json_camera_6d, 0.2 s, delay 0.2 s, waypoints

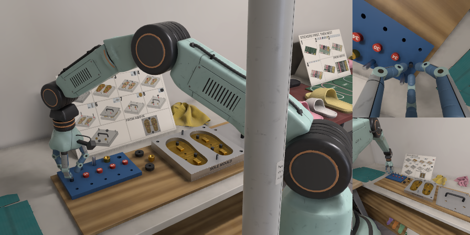R -318 160 1000, -3 90 44, -82 23 -52, 20, tips 0 -18 147, 16 9 146, -16 10 146. Base. Camera 657, 3 -90 -44
{"arm": {"position": [-0.318, 0.160, 1.000], "rotation": [0.571, 0.379, -0.729, -0.820, 0.227, -0.525], "gripper": 0.020, "thumb": [0.000, -0.018, 0.147], "index": [0.016, 0.009, 0.146], "middle": [-0.016, 0.010, 0.146]}, "base": [0.000, 0.000, 0.000]}

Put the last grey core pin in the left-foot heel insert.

{"arm": {"position": [-0.318, 0.172, 1.007], "rotation": [0.567, 0.383, -0.730, -0.823, 0.223, -0.522], "gripper": 0.020, "thumb": [0.000, -0.018, 0.147], "index": [0.015, 0.008, 0.146], "middle": [-0.016, 0.009, 0.146]}, "base": [0.000, 0.000, 0.000]}
